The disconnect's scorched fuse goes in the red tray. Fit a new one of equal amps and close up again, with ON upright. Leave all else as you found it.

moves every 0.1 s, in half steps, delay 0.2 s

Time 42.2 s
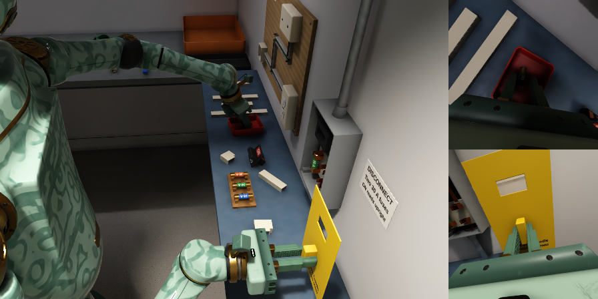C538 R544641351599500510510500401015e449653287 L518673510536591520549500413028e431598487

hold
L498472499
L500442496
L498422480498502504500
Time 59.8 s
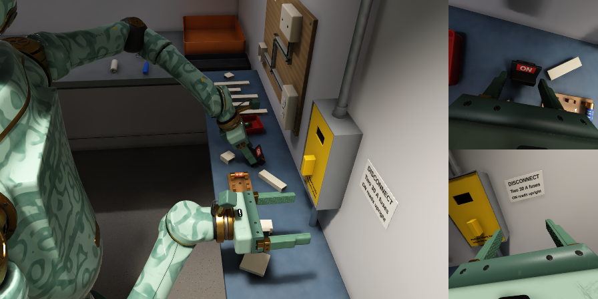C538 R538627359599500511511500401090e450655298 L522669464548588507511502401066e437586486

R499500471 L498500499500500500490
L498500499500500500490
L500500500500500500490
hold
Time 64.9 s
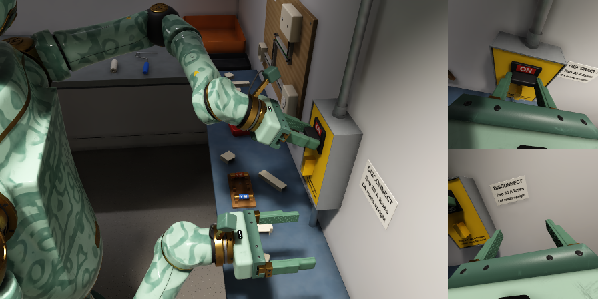C538 R538627350599500511511499401090e447654287 L547606401590542513513502401047e464569456

hold
hold
L498500495
L500500496501500498519
hold
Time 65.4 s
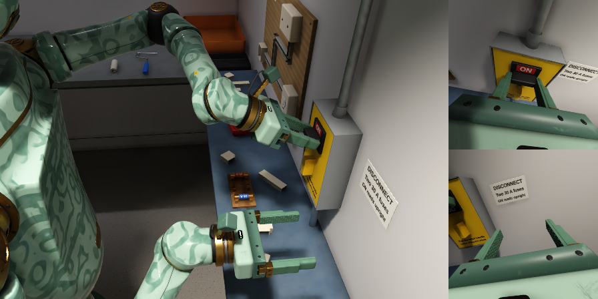C538 R538627350599500511511499401090e448654287 L547606401590542513513502401047e464568455

hold
hold
L493500501
L468500497
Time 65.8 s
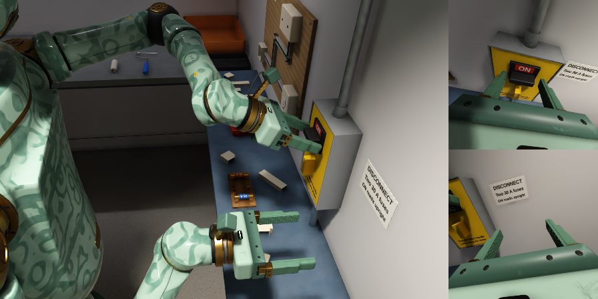C538 R538627350599500511511500401090e447654287 L547606400590542513513502401066e464569455

L442500499500500500524
L425498522
L423498552
L436498577
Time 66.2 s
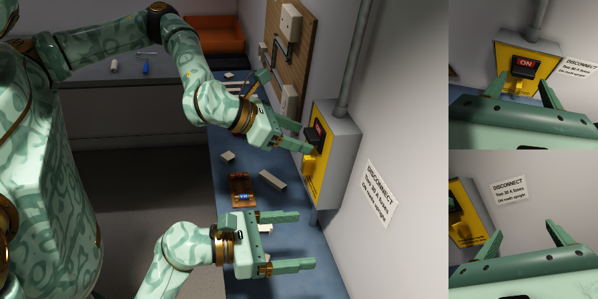C538 R538627350599500511511500401090e447654287 L541607400590541513513502401075e463568457

L454498587
L469500576501498498500
L479500554
L488500528500500500500e476494520
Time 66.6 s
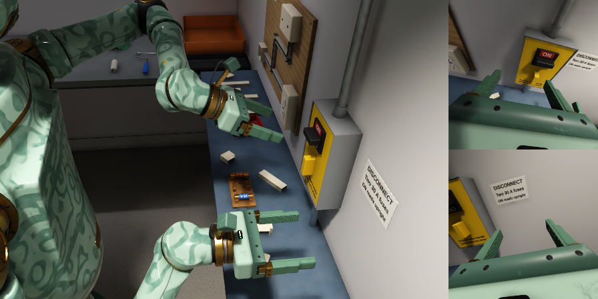C538 R538627350599500511511499401090e447654287 L528606413590541512513502401090e453568472

hold
hold
hold
hold
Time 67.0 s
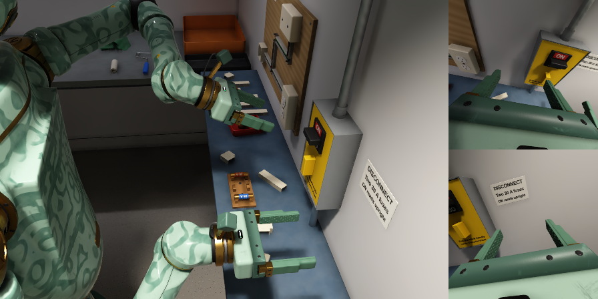C538 R538627350599500511511499401090e447653287 L525606420590541513513502401090e447568478

hold
hold
hold
hold
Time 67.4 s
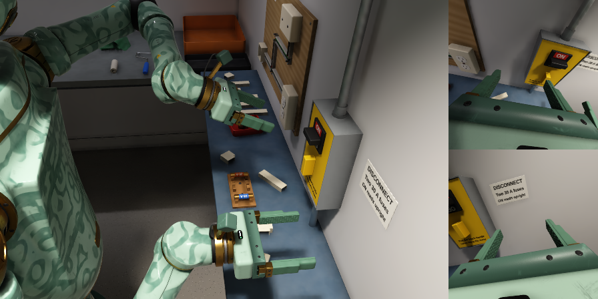C538 R538627350599500511511499401090e447654287 L525607420590541513513502401090e447568477

hold
hold
hold
hold
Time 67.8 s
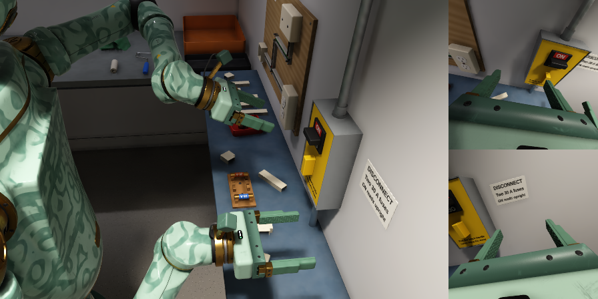C538 R538627350599500511511499401090e447654287 L525606420590541513513502401090e447568477

hold
hold
hold
hold
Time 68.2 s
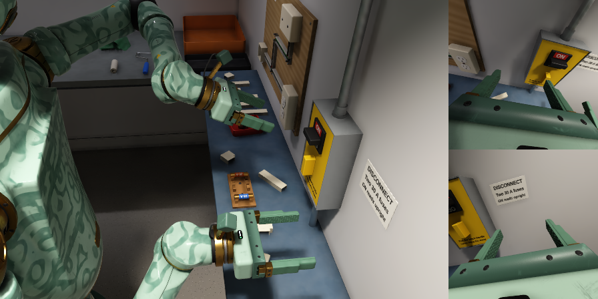C538 R538627350599500511511499401090e447654287 L525606420590541513513502401090e447568477

done
